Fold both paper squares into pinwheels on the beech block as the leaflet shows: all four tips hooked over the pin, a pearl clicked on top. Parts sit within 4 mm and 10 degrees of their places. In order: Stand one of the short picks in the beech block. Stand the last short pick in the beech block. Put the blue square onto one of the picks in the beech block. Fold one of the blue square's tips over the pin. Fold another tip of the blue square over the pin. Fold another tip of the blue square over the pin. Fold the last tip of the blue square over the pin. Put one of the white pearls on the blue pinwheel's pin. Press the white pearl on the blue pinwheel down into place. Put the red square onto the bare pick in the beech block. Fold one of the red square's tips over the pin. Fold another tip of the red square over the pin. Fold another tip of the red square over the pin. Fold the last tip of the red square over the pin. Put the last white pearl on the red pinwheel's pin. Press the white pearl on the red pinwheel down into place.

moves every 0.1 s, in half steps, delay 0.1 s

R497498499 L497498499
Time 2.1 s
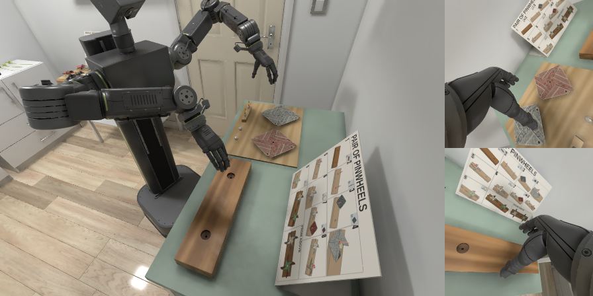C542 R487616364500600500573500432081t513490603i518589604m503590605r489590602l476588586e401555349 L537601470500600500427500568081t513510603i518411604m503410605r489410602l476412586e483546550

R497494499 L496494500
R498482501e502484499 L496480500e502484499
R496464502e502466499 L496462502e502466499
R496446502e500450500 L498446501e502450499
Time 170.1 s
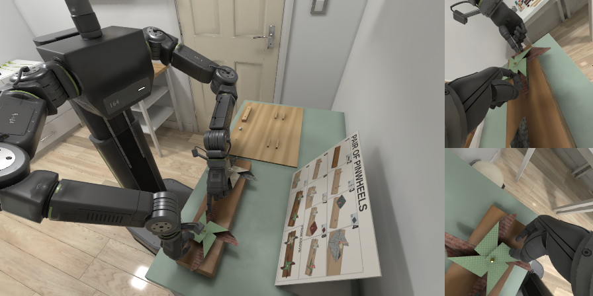C542 R464650314529580553461560431010t513524604i513556605m505537563r492534555l482533550e392561305 L484649353500600496506504600000t528435580i524411603m505466554r492468549l482469546e496589451

R419470503 L519454539
R446478504 L512472526
R474490504
hold
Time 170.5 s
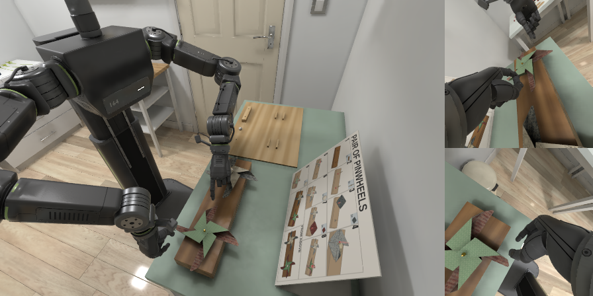C542 R451645314530580553461560431010t513523604i513556605m505537563r492534555l482533550e381558303 L487641358500600496506504600000t528435580i524408602m505466554r492468549l482469546e499585456

hold
hold
hold
hold
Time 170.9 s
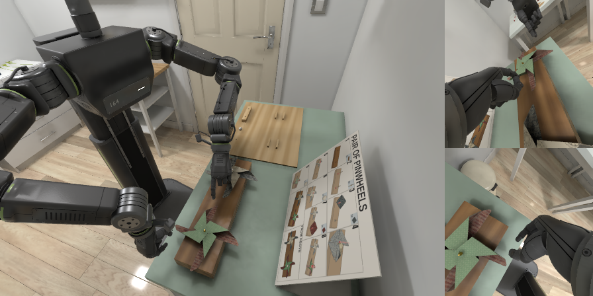C542 R451645314529580553460560431010t513523604i513556605m505537563r492534555l482533550e381558303 L487641358500600496506504600000t528435580i524408602m505466554r492468549l482469546e499585456

hold
Lt500501501
Lt499513514i499500501m500501510
Lt495537525i497501502m500491534r500500501l500500501
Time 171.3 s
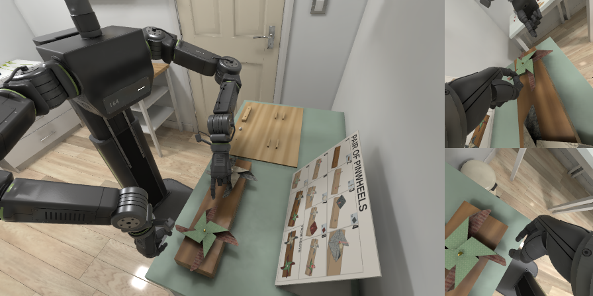C542 R451645314529580553460560431010t513523604i513556605m505537563r492534555l482533550e381558303 L487641358500600496506504600000t528437583i524408602m505467556r492468549l482469546e499585456

Lt490560523i496503502m500465548r500499504l500499502
Lt487562510m501446538l501500502
Lt489543500m501457517r500499504l501499503
Lm500474502r500499503
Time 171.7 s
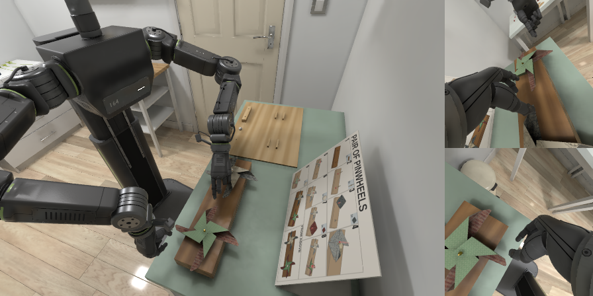C542 R451645314529580553460560431010t513523604i513556605m505537563r492534555l482533550e381558303 L487641358500600496506504600075t515503605i520411604m505421606r492467553l482468548e499585456

Lr500499502l500499502
hold
R498498502 Lm500498500
R497498503t500501500 L499498504t500497501i500503501m500501500
R475480499498502500500t500503500i500499500m500500499 L509500541500496500500t500489501i500510501m500507500
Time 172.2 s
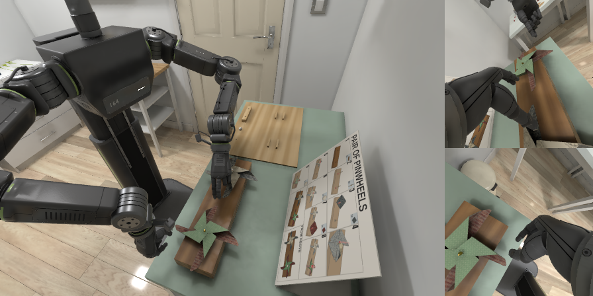C542 R451645314529580553460560431010t513523604i513556605m505537563r492534555l482533550e381558303 L487641358500600496506504600081t513510603i520411604m505411605r492467555l482467550e499585456

R444456496498504498500t501518494i502484495m500500498r500500499l500500499 L520502592500494500500t500485501i500515501m500512500
R428442497498506498500t499500500i500499500m500500499r500500501l500500501 L529502633500490500500t500487500i500513500m500512500
R431444501l500500501 L531502651500490500500t500490500i500512500m500512500
R453462502500504500500m500500501 L534502654502490500500t500488500i500512500m500512500e492472641
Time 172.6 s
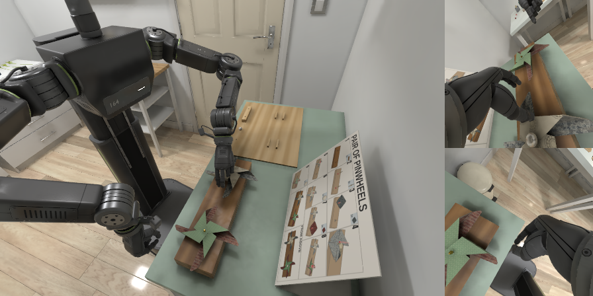C542 R444639313531580551459560431000t513533602i514547603m505537561r492534555l482533549e371556302 L490642371500600496502504600060t513496605i520425605m505422605r492466555l482467550e500585469

R478482501 L535504652502490502500t500487500i500512500m500512500e483462637
R494494499 L535504650502490502500t500495500i500505500m500511500
L535506652502490502500t500497500i500504500m500505500
L533504652504490501500i500501500m500501500
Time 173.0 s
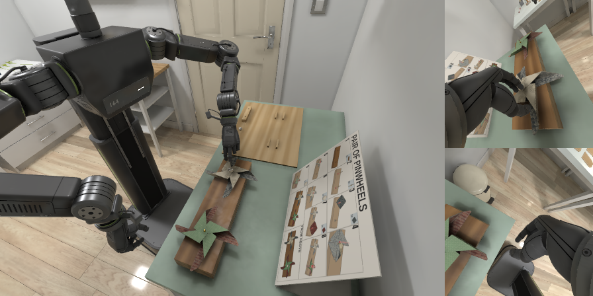C542 R438635312532580551458560432008t512525604i513554605m505537562r492534556l482533550e364555303 L497642401501600497495503600033t513484605i520438605m505438605r492466555l482467550e495578501

L534504654504490501500t501481495i499510498m500508497r500500499l500500499
L532504653502490502500t500498500i500501500m500502500r500499500l501500500
L533504652502490500500
L535504652502490500500r500500501l500500501
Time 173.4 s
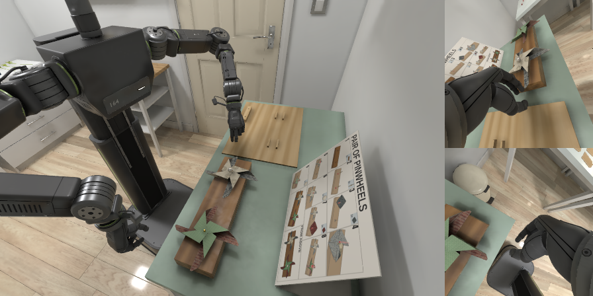C542 R438634313532580551458560432008t512525604i513554605m505537562r492534556l482533550e364555303 L503643429500600498489502599021t513476604i519443605m505442605r492466555l482467550e483569521

L535504650502490500500
L532510647502490502500t500501500
L531518643502490502500
L524538609502494500500
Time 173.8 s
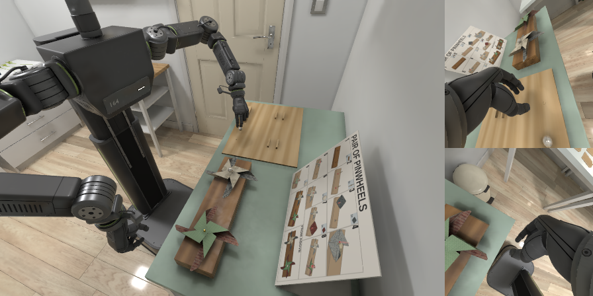C542 R438634313532580551458560432008t512525604i513554605m505537562r492534556l482533550e364555303 L509644452500600499483501599028t513481605i520441605m505440605r492466556l482467550e474562530

L515560566502496500500
L506556529
hold
hold
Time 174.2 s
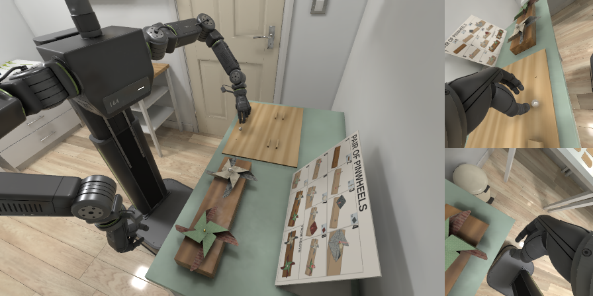C542 R438634313532580551458560432008t512525604i513554605m505537562r492534556l482533550e364555303 L513654467500600499480501598028t513481605i520441605m505440605r492466556l482467550e472562531

hold
hold
L498500500
hold
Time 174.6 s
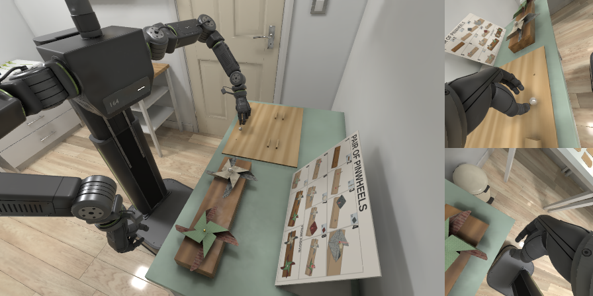C542 R438634313532580551458560432008t512525604i513554605m505537562r492534556l482533550e364555303 L512654467500600500480500598028t513481605i520441605m505440605r492466556l482467550e472562531

hold
hold
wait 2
L498498498
R496498499 L497498497
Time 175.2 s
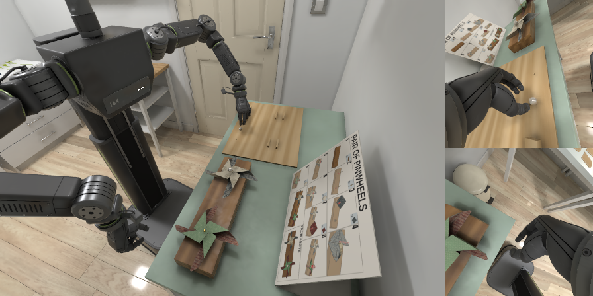C542 R438634313532580551458560432008t512525604i513554605m505537562r492534556l482533550e364555303 L513654467500600500480500598028t513481605i520441605m505440605r492466556l482467550e472562531

hold
hold
hold
L496512501
L496524499502502500500
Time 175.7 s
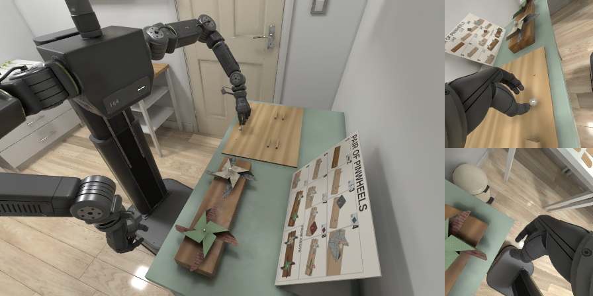C542 R437634312532580551458560432008t512525604i513554605m505537562r492534556l482533550e363555303 L512654467500600500480500598028t513481605i520441605m505440605r492466556l482467550e472562531

L496538499
L498544498
L500542500
L498534500
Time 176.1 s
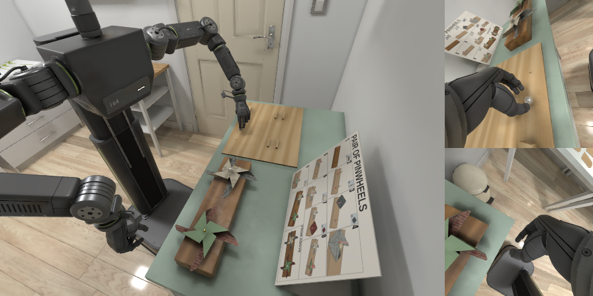C542 R437634312532580551458560432008t512525604i513554605m505537562r492534556l482533550e363555303 L512661466500600500481499598028t513481605i520441605m505440605r492466556l482467550e475566528

L498522500
hold
L498504500
hold
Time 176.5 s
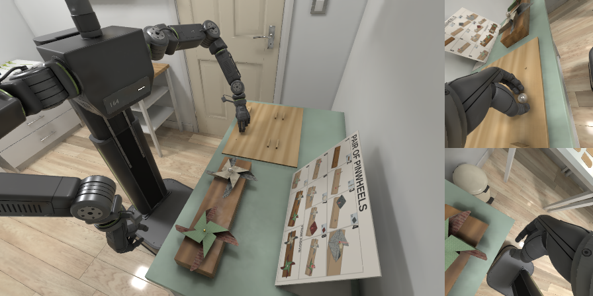C542 R437634312532580551458560432008t512525604i513554605m505537562r492534556l482533550e363555303 L512665466500600501481499598028t513481605i520441605m505440605r492466556l482467550e476567527

hold
hold
L500498500498500500500t500494500i500505500m500505500
hold
Li500505500m500505500
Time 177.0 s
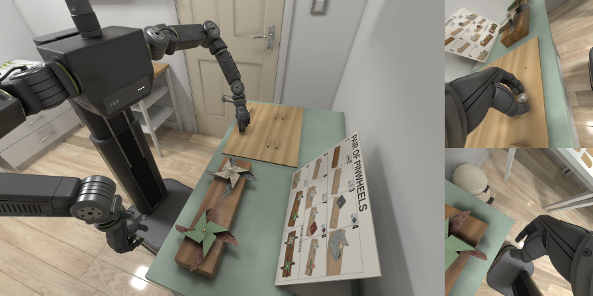C542 R437634312532580551458560432008t512525604i513554605m505537562r492534556l482533550e363555303 L512665466500600500481500598023t513478605i520443605m505443605r492466556l482467550e476568527

Lt500496500i500505500m500505500
Lt500500499i500505500m500505500
L498498500t500501500i500505500m500505500
Li500501500m500506500
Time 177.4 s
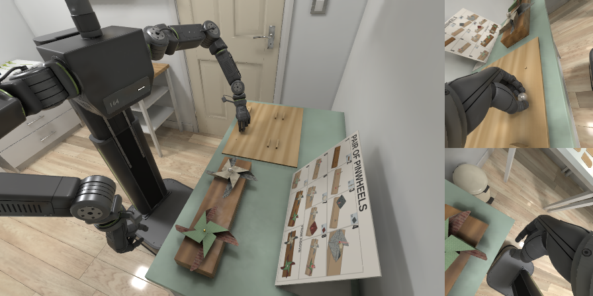C542 R437634313532580551458560432008t512525604i513554605m505537562r492534556l482533550e363555303 L512665466500600500481500598015t513476605i520448606m505448606r492466556l482467550e476568527

Lm500506500
Lt500496499i500502499m500501499
Lt500491498i499505499m500502498r500500498l500500498
Lt500492498i500504499m500501498
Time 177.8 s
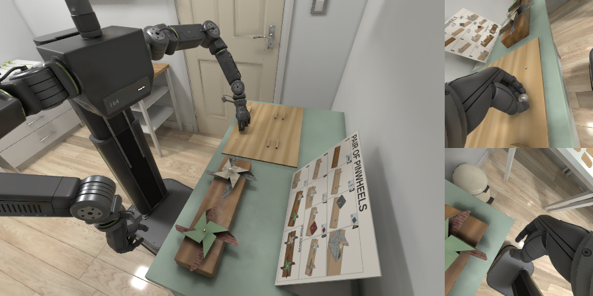C542 R437634312532580551458560432008t512525604i513554605m505537562r492534556l482533550e363555303 L512665466500600500481500598014t513477605i520450605m505452606r492466556l482467550e476567527

Lt500494499m500502499r500500497l501500498
Lt501494499m500503499l501500498
Lt501493499i499503499r500500498
Lt501493498r500500498l500500498
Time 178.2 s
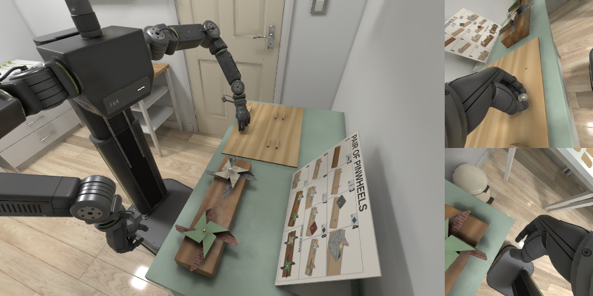C542 R437634312532580551458560432008t512525604i513554605m505537562r492534556l482533550e363555303 L512665466500600500481500598012t512476605i520451605m505451605r492466553l482467548e476567527

Lr500500498
Ll500499498
hold
Li499504499r500499499
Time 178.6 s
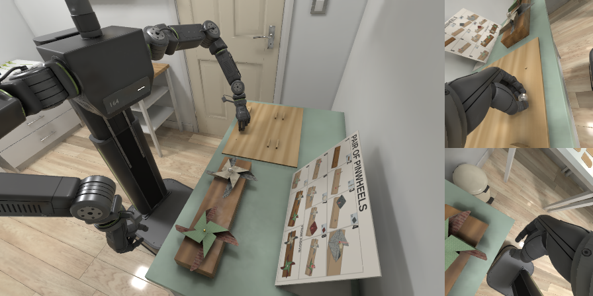C542 R437634312532580551458560432008t512525604i513554605m505537562r492534556l482533550e363555303 L512665466500600500481500598012t512476604i520451605m505451606r492466551l482466545e476567527

hold
hold
R499502496514524499500 L498490502
R500506492528548496500 L498480502
R500508490536564496500 L498468500
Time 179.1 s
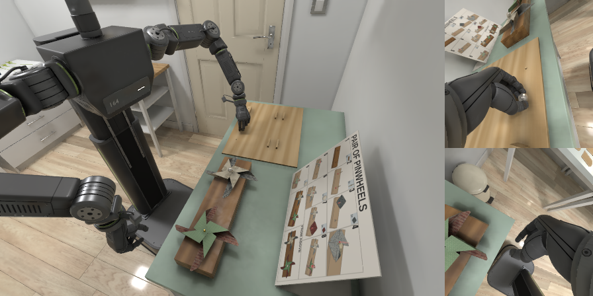C542 R438635312536578552453563438008t512525604i513554605m505537562r492534556l482533550e363556303 L512664467500600500481500598012t512476604i520451605m505451606r492466550l482466545e476567528

R500508490538568498500e490508500 L497458497e493488508
R500508492539570500500e492508500 L495450485
R502508491537570502500e492508500 L491442469
R502508491538568504500e492512500 L486428444
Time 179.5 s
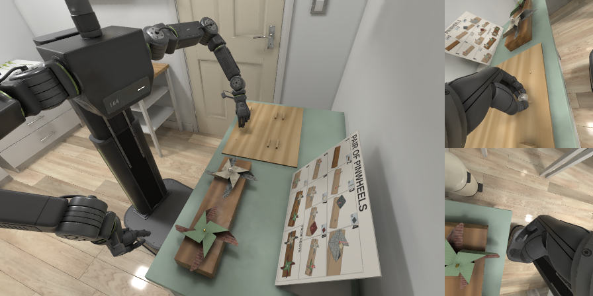C542 R439636310559565548436574479008t512525604i513554605m505537562r492534556l482533550e360558303 L512657465500600500481500598012t512476604i520451605m505451606r492466550l482466545e474563530

R502508491538568506500e494510499 L481420422
R503506493539568508500 L478434398500504500500
R503506493539568510500 L477456378500506500500t501493498m500504498r499499499
R505506495539568510500 L476474364500508500500t501494499l500499499e566532438
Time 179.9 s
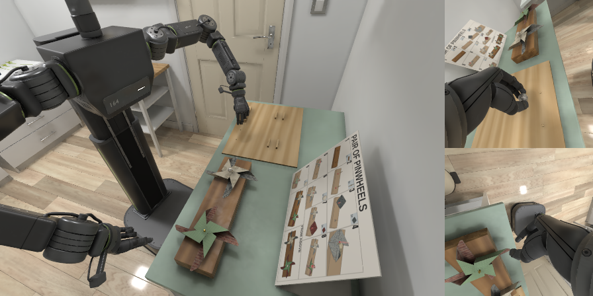C542 R440637309573558536433571520008t512525604i513554605m505537562r492534556l482533550e360559303 L509645453500600500482500598012t512476604i520451605m505451606r492466550l482466545e474563530

R505506495539568512500 L477484360498508500500
R505504495539566512500 L477488358498508498500m500503499
R503504495540566514500 L475490358498510498500t501492498
R505504495540564516500 L475490358500510500500t501491498i499504499r500500499
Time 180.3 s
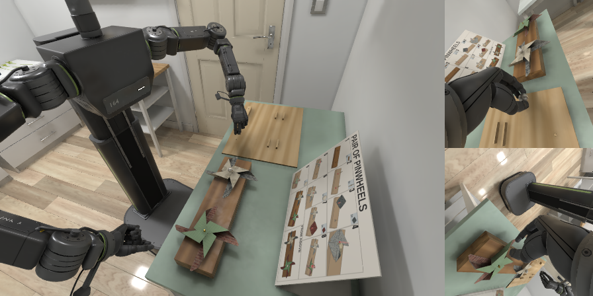C542 R442638307580558515449554567008t512525604i513554605m505537562r492534556l482533550e358562304 L505642425500600500488500599012t513476605i520451605m506452605r491465549l482465544e489571513

R505504495540564516500 L475490360500510500500t501490497i499505498m499504498
R507504494542564515500 L475490360500508500500t501491498l500500499
R507502494543564517500 L475490360498508498500r500499499e540526374
R507502494543564517500 L471490361498508498500e531522370
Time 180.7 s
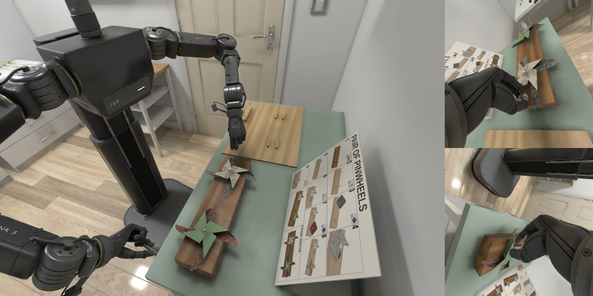C542 R443639305577563500474532591008t512525604i513554605m505537562r492534556l482533550e357563304 L501641402500600501493499600011t513475604i520451605m505452605r491465548l482465544e497576497

R507502494543562517500 L468492362498508498500e522516366
R507502494545562517500 L460496363
R509502494545562519500 L454498367
R509502494547560518500 L448500368
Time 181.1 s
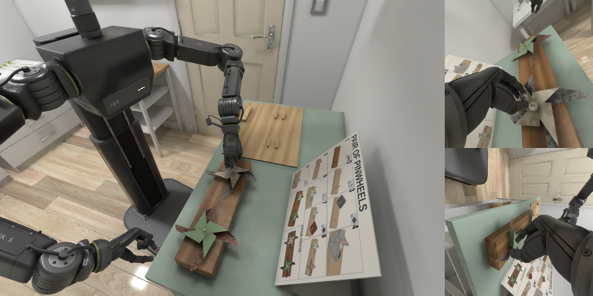C542 R444641303566575489516501599008t512525604i513554605m505537562r492534556l482533550e356564304 L495639373500600500498500600011t513475605i520451605m505452605r491464548l482465543e501581466

R509500494547560516500 L447502370
R509500494547560516500 L447502368
R508502492547560516500e504500499 L449502370e454506365
R508502492547560516500 L449506372
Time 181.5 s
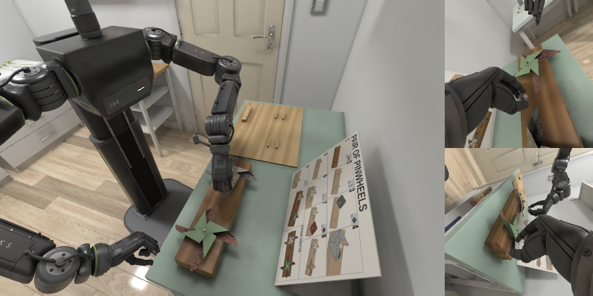C542 R445641301554584490548480585008t512525604i513554605m505537562r492534556l482533550e356565304 L487640352500600500498500600011t513475605i520451605m505452605r491464548l482465543e498583448

R510502492549560516500 L455510377
R508502492549560516500 L462518394
R508504492548560514500 L474522418
R508504490548560514500 L486518454
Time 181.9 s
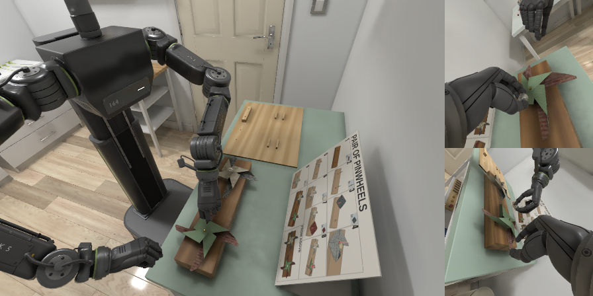C542 R447643299541591500581464547008t512525604i513554605m505537562r492534556l482533550e356565304 L478642327500600501498499600011t513475605i520451605m505452605r491464548l482465543e483585422

R507502492546556512500 L496510482t500491497m500503499r500500499
R505500495532538507500 Lt500493498m500502499
Lt500494499i499504499m500501500r500501500
L501500504500500500500r500500501l501500501
